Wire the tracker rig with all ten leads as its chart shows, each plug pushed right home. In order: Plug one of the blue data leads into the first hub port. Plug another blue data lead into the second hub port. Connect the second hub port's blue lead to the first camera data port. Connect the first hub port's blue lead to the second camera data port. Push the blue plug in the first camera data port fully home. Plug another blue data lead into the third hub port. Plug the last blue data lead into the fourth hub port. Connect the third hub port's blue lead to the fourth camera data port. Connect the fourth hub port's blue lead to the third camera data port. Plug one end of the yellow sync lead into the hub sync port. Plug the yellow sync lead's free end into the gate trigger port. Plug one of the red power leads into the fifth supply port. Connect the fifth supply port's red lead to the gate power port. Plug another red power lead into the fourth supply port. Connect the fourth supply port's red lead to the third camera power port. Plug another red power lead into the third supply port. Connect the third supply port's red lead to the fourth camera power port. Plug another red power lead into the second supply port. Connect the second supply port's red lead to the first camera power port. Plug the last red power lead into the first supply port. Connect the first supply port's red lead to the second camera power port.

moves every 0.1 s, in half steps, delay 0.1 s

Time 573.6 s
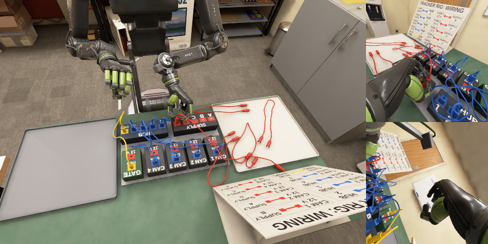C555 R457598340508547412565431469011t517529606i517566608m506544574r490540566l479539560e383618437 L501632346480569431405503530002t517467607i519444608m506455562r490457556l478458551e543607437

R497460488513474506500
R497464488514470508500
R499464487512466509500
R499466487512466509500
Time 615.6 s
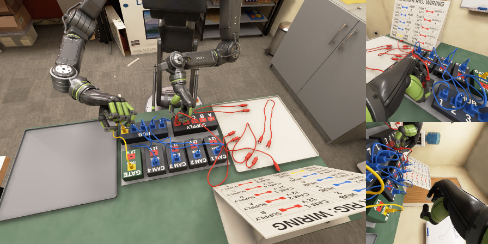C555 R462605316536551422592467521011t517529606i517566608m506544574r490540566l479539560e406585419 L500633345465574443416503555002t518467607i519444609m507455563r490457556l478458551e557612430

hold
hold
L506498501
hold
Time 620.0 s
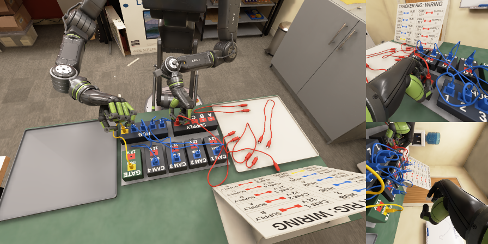C555 R462605316536551422592467521011t517529606i517566608m506544574r490540566l479539560e406585419 L501639347476579443417514554001t520465606i518443610m507455563r490457556l478458551e555613430

hold
hold
L503498501t501481488i505522484
L504500502t500493496i501509495
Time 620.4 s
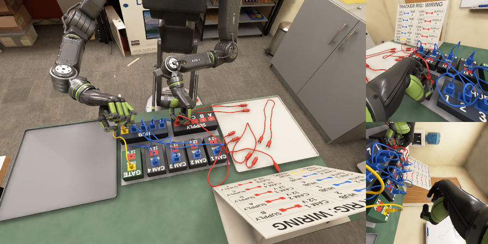C555 R461605316536551422592467521011t517529606i517566608m506544574r490540566l479539560e406585419 L501638347476579443417514554001t520465606i518444611m507455563r490457556l478458551e555612430

L506500506t500501500i500499500
L509496511t500503500i500496500
L516488518t500506501i499494500
L519478523t499509501i499489498m500501505r500502504l500502504
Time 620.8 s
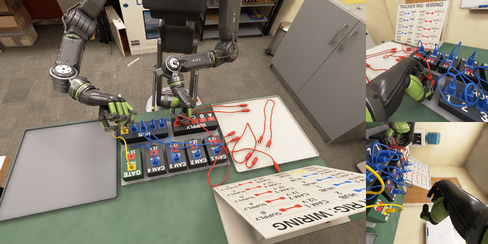C555 R462605316536551422592467521011t517529606i517566608m506544574r490540566l479539560e406585419 L502638348476579443417514554003t520467606i518442611m507455563r490457556l478458551e557613431

L520466525t498504500i499493498m500502507r500501503l500501503
L519454523i500496498m500502507r500502507l501502506
L517442520m500500506l501500503e516492492
L513438518m500499504r500500504l500500503e512488485
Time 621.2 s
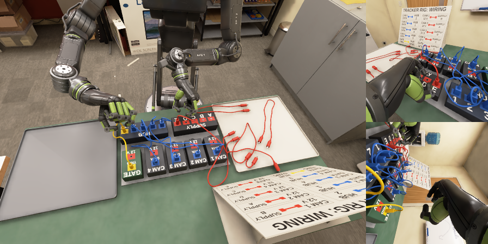C555 R462605316536551422592467521011t517529606i517566608m506544574r490540566l479539560e406585419 L506631353476579443417514554012t518473607i517434609m507457570r490459560l478460554e561613432

L508448514r500500502l500500502
L508466509m500500502r500500502
L505482504
Lr500500502l501500501
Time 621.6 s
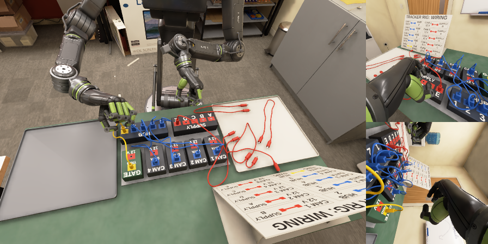C555 R462605316536551422592467521011t517529606i517566608m506544574r490540566l479539560e406585419 L508621356476579443417514554012t518472607i517434608m507457574r490459564l478460558e563611430

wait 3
Ll500501501
L499498503
hold
hold
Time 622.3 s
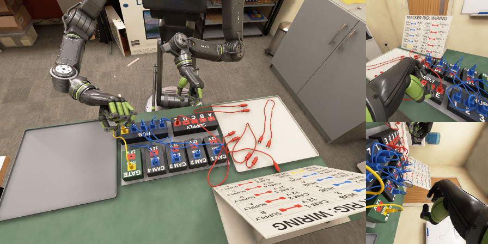C555 R462605316536551422592467521011t517529606i517566608m506544574r490540566l479539560e406585419 L508620356476579443417514554012t518472607i517434608m507457574r490459566l479461560e563611430

hold
Lt500500501i500499502
Lt500506508i498492510
Lt501521517i497477517
Lt500532515i498468513
Lt498532508i500474505
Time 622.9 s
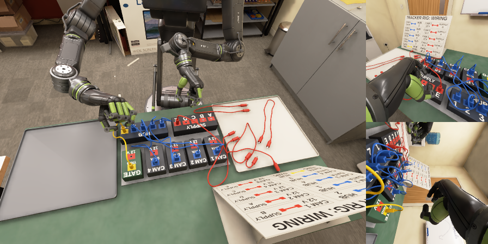C555 R462605316536551422592467521011t517529606i517566608m506544574r490540566l479539560e406585419 L508620356476579443417514554024t518479616i515424620m507457574r490459566l479461560e563611430

Li501484499
Lt498510499
Li500497499
hold
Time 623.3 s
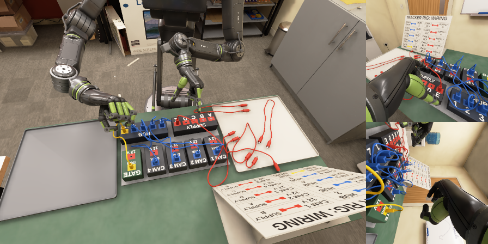C555 R462605316536551422592467521011t517529606i517566608m506544574r490540566l479539560e406585419 L508620356476579443417514554071t516512623i515395624m507457574r490459566l479461560e563611430

L507498493502502499500t499488501i500511501
L518498480503506498500t499489501i500512501
L531498459507514496500t500485501i500512501
L549500439510522494500t500488500i500511500
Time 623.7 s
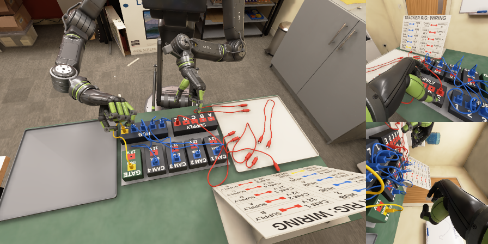C555 R462605316536551422592467521011t517529606i517566608m506544574r490540566l479539560e406585419 L510620352475580445419514557055t515502624i515407626m507457574r490459566l479461560e564611429

L561498427513526490500t500488500i500511500e559460470
L563498428514528489500t500487500i500510500e558454469
L561496439514530489500t500489500i500511500e554456476
L556498458513530487500t500490500i500512500e551460487
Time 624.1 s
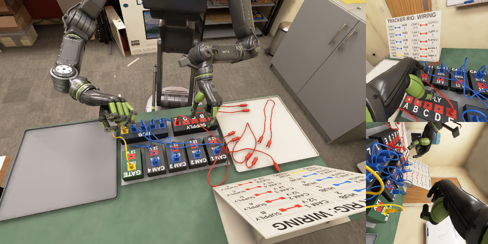C555 R462605316536551422592467521011t517529606i517566608m506544574r490540566l479539560e406585419 L523621337472587459433513573034t515487625i515419626m507457574r490459566l479461560e575603424

L554498474512530485500t500491500i500513500
L553498479512532485500t500491500i500506500
L552500482510532486500t500498500
L553500483509530485500t501489497i502514496m500500498r500500498l500499499
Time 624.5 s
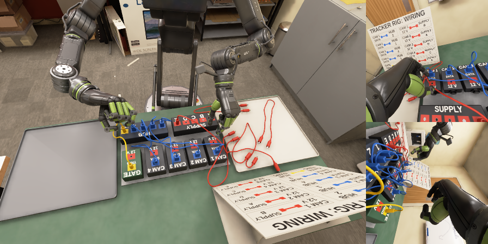C555 R462605316536551422592467521011t517529606i517566608m506544574r490540566l479539560e406585419 L534621331474593474453512588016t515476625i515432626m507457574r490459566l479461560e586595422

L552498485508530483500t500496500i500503500m500499500r500501500l500499500
L551498483508530483500t501485496i502515495m500500499r500500499l500500499
L549498484508530483500t499502501i498495501m500500501r500500501l501500500
L548500487507530481500i499495501
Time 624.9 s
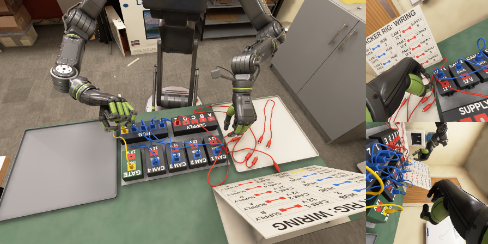C555 R462605316536551422592467521011t517529606i517566608m506544574r490540566l479539560e406585419 L546622328482597486476510597001t516466623i517443623m507457574r490460566l478461559e594588422

L548500489506530482500
L544498492504532483500
L543498494501532483500
L543500497501532483500
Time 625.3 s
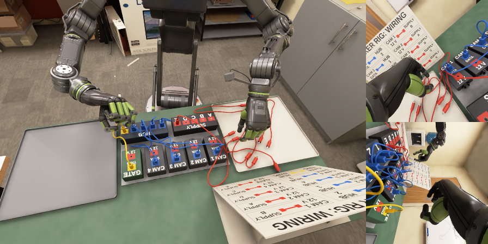C555 R462605316536551422592467521011t517529606i517566608m506544574r490540566l479539560e406585419 L558623325494600493504507600011t515472624i515435625m507457574r490460566l479461559e599581421

L541500498501532483500
L540500496499532484500
L540500496498530482500
L541500498497530483500
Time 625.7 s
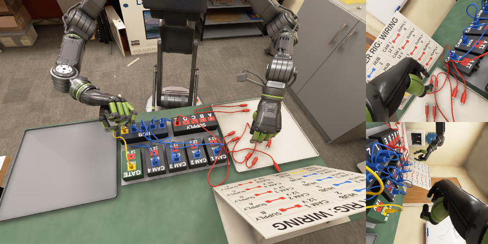C555 R462605316536551422592467521011t517529606i517566608m506544574r490540566l479539560e406585419 L567623324504600494525505597011t515472624i515435625m507457574r490460566l479461559e601578421

L543500497497532483500
L543500497497532483500
L542500493495532484500
L543500490492532484500e501490494
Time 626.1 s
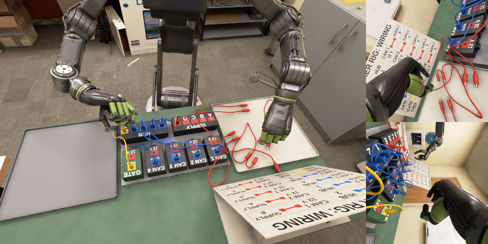C555 R462605316536551422592467521011t517529606i517566608m506544574r490540566l479539560e406585419 L578624322515598488551503586011t515472624i515435625m507457574r490460566l479461559e603575422

L543500485492532484500e496488490
L544500484492530484500
L538500486493526488500
L527500490495520491500
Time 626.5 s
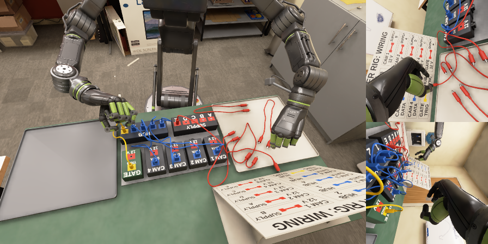C555 R462605316536551422592467521011t517529606i517566608m506544574r490540566l479539560e406585419 L587625319522595479567501574011t515472624i515435625m507457574r490460566l479461559e603573420

L514498496496512493500
hold
hold
hold
hold
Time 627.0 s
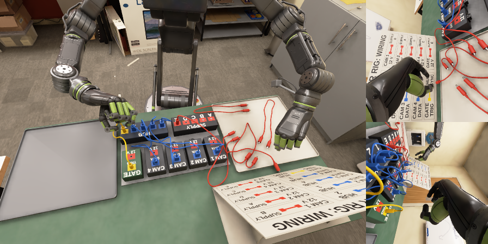C555 R462605316536551422592467521011t517529606i517566608m506544574r490540566l479539560e406585419 L590625317524594475572500569011t515472624i515435625m507457574r490460566l479461559e602573419

hold
hold
L497496502
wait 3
L497504502
L497516502
L497530502
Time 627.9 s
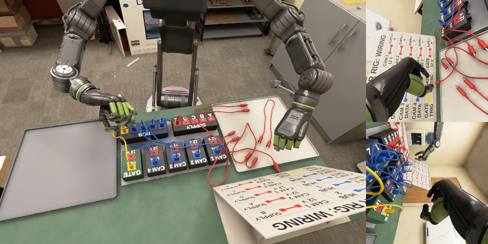C555 R462605316536551422592467521011t517529606i517566608m506544574r490540566l479539560e406585419 L589626317524594475572500569011t515472624i515435625m507457574r490460566l479461559e601573419

L497540502
L495546503
L497546502
L497542502
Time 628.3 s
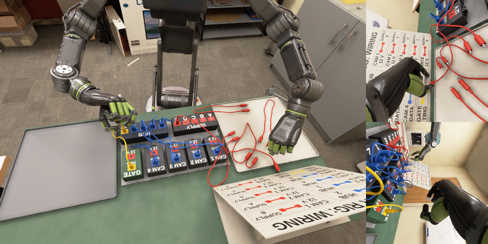C555 R462605316536551422592467521011t517529606i517566608m506544574r490540566l479539560e406585419 L589635317524594475572500569011t515472624i515435625m507457574r490460566l479461559e599577418

L497534502
L497524502
L498518504
L498514504
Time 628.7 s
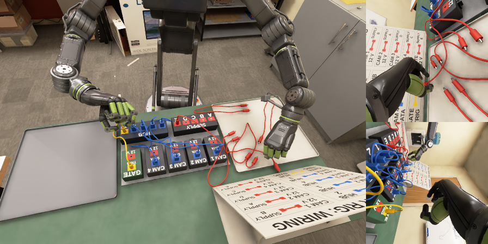C555 R462605316536551422592467521011t517529606i517566608m506544574r490540566l479539560e406585419 L589643317524594475572500569011t515472624i515435625m507457574r490460566l479461559e595580417

L498512504
L499506503
L499502503
L498500501
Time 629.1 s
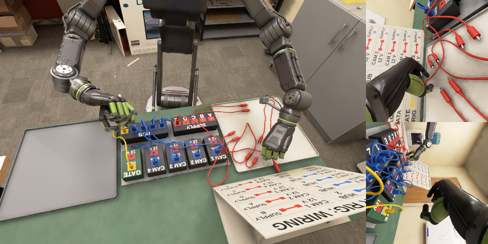C555 R462605316536551422592467521011t517529606i517566608m506544574r490540566l479539560e406585419 L589646317524594475572500569011t515472624i515435625m507457574r490460566l479461559e593581417

hold
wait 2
Lt500495500i500504500
hold
Li500505500
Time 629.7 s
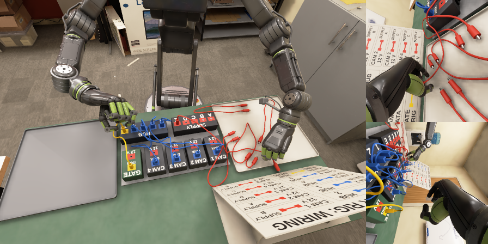C555 R462605316536551422592467521011t517529606i517566608m506544574r490540566l479539560e406585419 L588646317524594475572500569008t515470624i515437625m507457574r490460566l479461559e593582417

Lt500496500i500505500
Lt500496500i500505500
Lt500496500i500505500
Lt500496500i500505500
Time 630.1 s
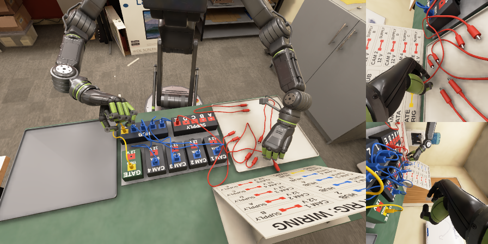C555 R462605316536551422592467521011t517529606i517566608m506544574r490540566l479539560e406585419 L588646317524594475572500569001t515466624i516442626m507457574r490460566l479461559e593582417

Lt500496500i501505500
Lt500496500i501505499
Lt500496500i501506499
Lt500495500
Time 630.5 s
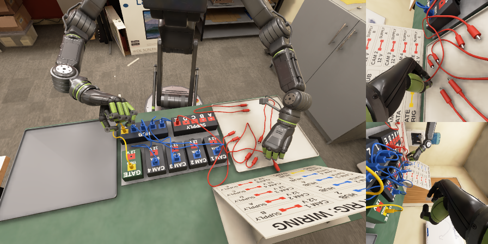C555 R462605316536551422592467521011t517529606i517566608m506544574r490540566l479539560e406585419 L589646317524594475572500569000t515461625i517447626m507457574r490460566l479461559e593582417

Lt500494500
Lt500493499i501506498
Lt501491497i502510497m500500499r500500499
Lt502483493i503517493m500500497r500500497l500500498
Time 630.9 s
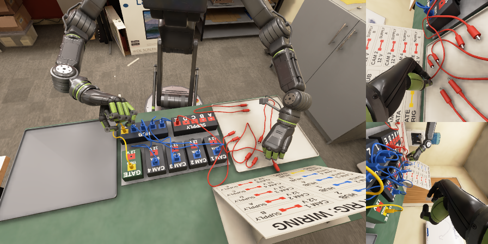C555 R462605316536551422592467521011t517529606i517566608m506544574r490540566l479539560e406585419 L588646317524594475572500569000t515460626i516447626m507457574r490460566l479461559e593582417

Lt502478490i504524490
Lm500500497r500500497l500500497
Lm500500497r500500497
Lm500500497r500500497l501500498
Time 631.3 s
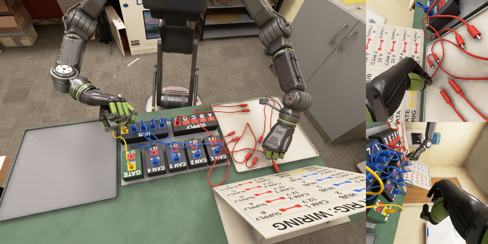C555 R462605316536551422592467521011t517529606i517566608m506544574r490540566l479539560e406585419 L589646317524594475572500569000t516459625i517449625m507457571r490460563l479461557e593582417

Lm500500497r500500497l501499498
L498494504m500500497r500500497l500499498
L498490504m500500497l500500498
L499484503m500500497r500499497l500500498
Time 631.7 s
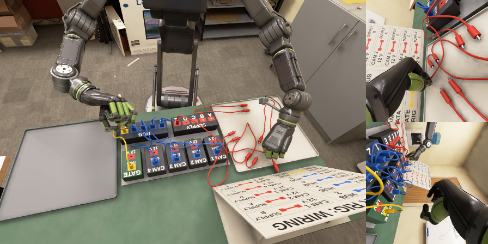C555 R462605316536551422592467521011t517529606i517566608m506544574r490540566l479539560e406585419 L588646317524594475572500569000t515460625i517450625m507457567r490460560l479460554e593582417

L499480503m500500497l500499498
L499482503m500499498
L499486503m500499498r499499499l500499499
Lm500499499l500499499
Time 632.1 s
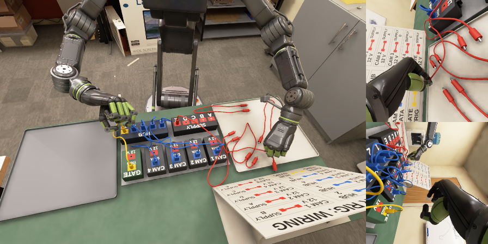C555 R462605316536551422592467521011t517529606i517566608m506544574r490540566l479539560e406585419 L589643317524594475572500569000t515460625i517450625m507456564r490459557l479459552e595581417

Lr499499499
Lr500499499
Lr500498499
L498496504
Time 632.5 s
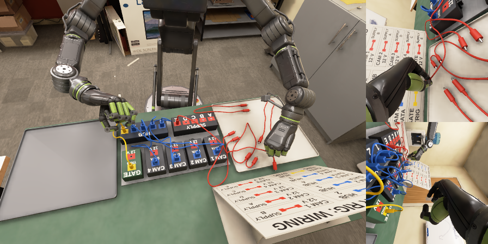C555 R462605316536551422592467521011t517529606i517566608m506544574r490540566l479539560e406585419 L589642317524594475572500569000t515460625i517450625m507455563r490458556l478458551e595580417

Lt502482493i503516493m500500501r500500501l500501501
Lt501494497i501504498m500501506r500502504l500500503
Lt500506499i499491500m499499508r500501506l501502507
Lt500510500i499489500m499501509r500502508l501502504
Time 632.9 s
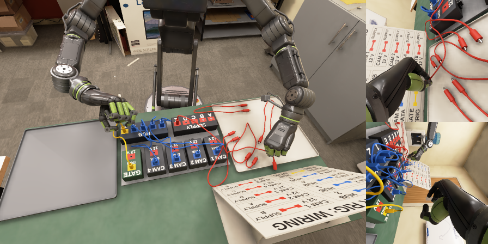C555 R462605316536551422592467521011t517529606i517566608m506544574r490540566l479539560e406585419 L588642317524594475572500569000t515459624i517449625m507456565r490458557l478459552e595580417

Lt499511500i498487500m500500506l500501502
Lt500506500i499493500m500500502l500500502
Lt500502500i499498500m500500501r500500502l500500502
hold
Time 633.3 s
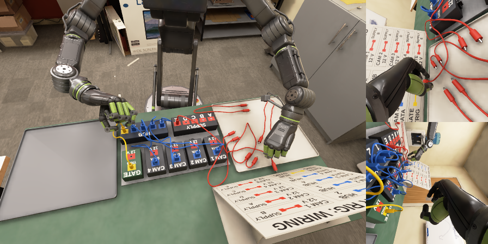C555 R462605316536551422592467521011t517529606i517566608m506544574r490540566l479539560e406585419 L588642317524594475572500569008t515470624i515437625m506456573r490460565l478460557e595580417

Lt500499500
Ll501500501
L499492503
L499484503
L499472503l500501501
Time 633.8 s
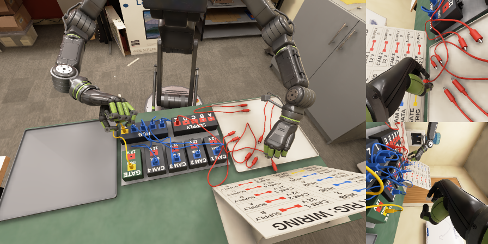C555 R462605316536551422592467521011t517529606i517566608m506544574r490540566l479539560e406585419 L589642317524594475572500569007t515469624i515437625m506456574r490460566l479460559e595580418

L498460504
L499452503
L498448501
L498448501e512476497
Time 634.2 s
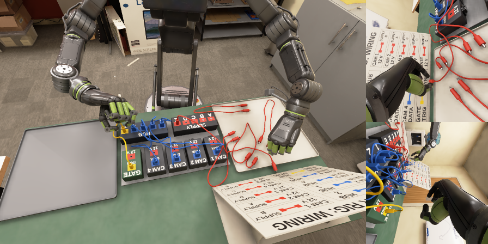C555 R462605316536551422592467521011t517529606i517566608m506544574r490540566l479539560e406585419 L589632317524594475572500569007t515469624i515437625m506456574r490460566l479461560e599577419

L497452502e512474497
L499462503e506484499
L498472504
L499484503
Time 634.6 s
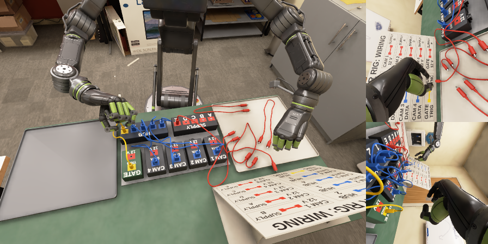C555 R462605316536551422592467521011t517529606i517566608m506544574r490540566l479539560e406585419 L588625317524594475572500569007t515469624i515437625m506456574r490460566l479461560e601573419

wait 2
L497496502
hold
Lt500502501i500497501
Lt500513503i499484503
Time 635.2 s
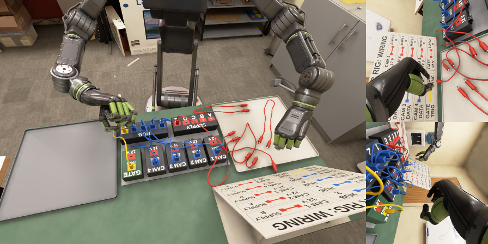C555 R462605316536551422592467521011t517529606i517566608m506544574r490540566l479539560e406585419 L588624317524594475572500569007t515469624i515437625m506456574r490460566l479461560e602573419

Lt500528502i499469501
Lt500537499i500464498
Lt500531496i501473495
hold
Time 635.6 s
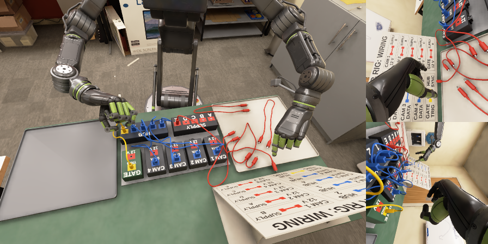C555 R462605316536551422592467521011t517529606i517566608m506544574r490540566l479539560e406585419 L588624317524594475572500569062t515505625i515399625m506456574r490460566l479461560e602573419

hold
hold
hold
hold
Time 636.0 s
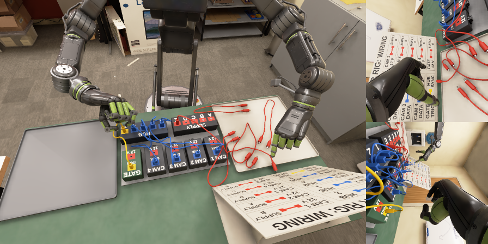C555 R462605316536551422592467521011t517529606i517566608m506544574r490540566l479539560e406585419 L588624317524594475572500569069t515512623i515399625m506456574r490460566l479461560e601573419

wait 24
B502502500
B509511500
B518523500
B525532500
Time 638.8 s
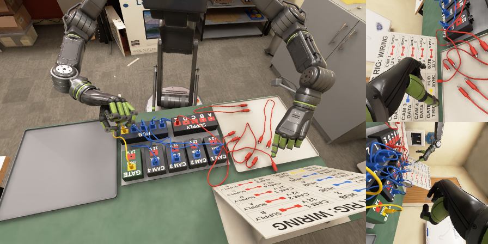C555 R463604314536551422592467521011t517529606i517566608m506544574r490540566l479539560e411585415 L590622315524594475572500569069t515512623i515399625m506456574r490460566l479461560e606573414

B527534500
B524529500
B515518500
hold
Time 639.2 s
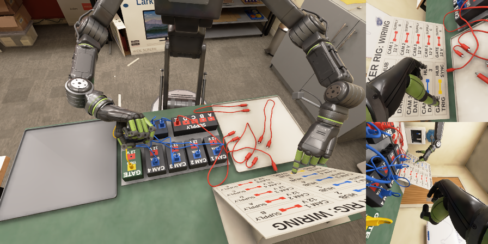C555 R478606301536552422592468521011t517529606i517566608m506544574r490540566l479539560e421585406 L604625303523594476572500569069t515512623i515399625m506456574r490460566l479461560e616573405

hold
hold
hold
hold
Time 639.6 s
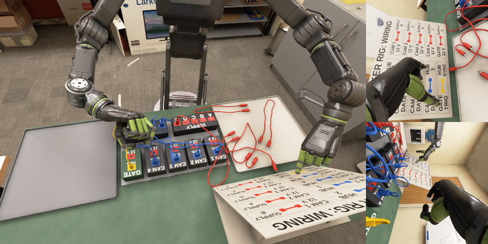C555 R476604303536551422592467521011t517529606i517566608m506544574r490540566l479539560e421585406 L603622304524594475572500569069t515512623i515399625m506456574r490460566l479461560e618572405

hold
L501498502
hold
R494496506
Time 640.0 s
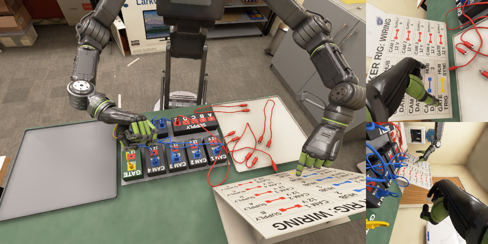C555 R478605301536551422592467521011t517529606i517566608m506544574r490540566l479539560e422585405 L605624302524594476572500569069t515512623i515399625m506456574r490460566l479461560e617573404

hold
R501498502 Lt500492502i499504501
L495504503499504498500t501484500i500511500
L491510505496510498500t500483497i500510500
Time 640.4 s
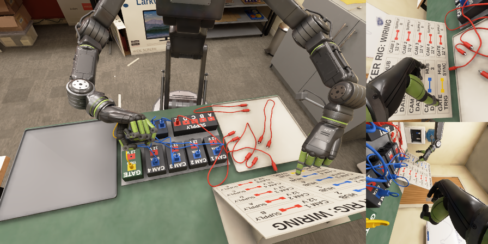C555 R478605301536551422592467521011t517529606i517566608m506544574r490540566l479539560e422585405 L604624303524594475572500569068t515511623i515400625m506456574r490460566l479461560e618573404

L485520509492518495500t500488494i500507498
L480528513489524493500t500489487i500509487
L476536515488528491500t501490486i501512482
L475538513486530490500t501488489i501510485
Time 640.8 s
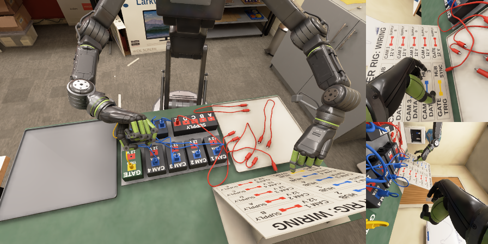C555 R478605301536551422592467521011t517529606i517566608m506544574r490540566l479539560e422585405 L602628304524592468580500560041t515491618i515414623m506456574r490460566l479461560e618576406

L475538513486532492500t501488494i501509493
L478536514486532492500i501510499
L478536514485530495500t501496499i501506499
L477534512486528497500t500501500i501505500
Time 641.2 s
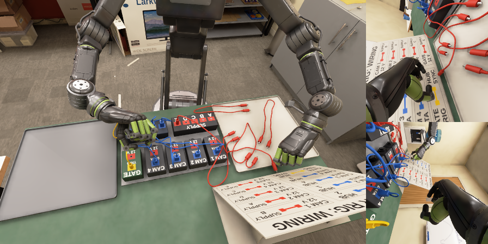C555 R478605301536551422592467521011t517529606i517566608m506544574r490540566l479539560e422585405 L597637306520586453592500539020t517477606i517428608m506456574r490460566l479461560e617581409

L483528511489522497500t500501500
L488518507493516497500t500499500i500502500
L493506504496508498500t501496500
L498500504t500498500i500503499r500500499l500500499
